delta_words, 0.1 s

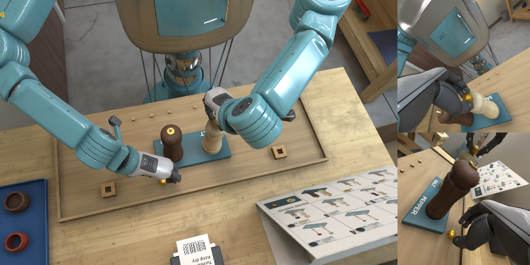R -72 747 211, 0 100 0, 99 0 -14, 31, tips 15 24 125, 23 70 125, 6 70 125. L 68 616 309, 0 100 0, 48 0 -88, 19, tips 15 -29 124, 24 -64 126, 6 -63 125. Base. Camera 819, 3 91 41, 100 -4 0

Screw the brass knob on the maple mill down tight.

R right 0 open 1t500500501i500500500m500499500 L right 1 ccw 10 open 2t500501500i500497500m500497500 B500500500
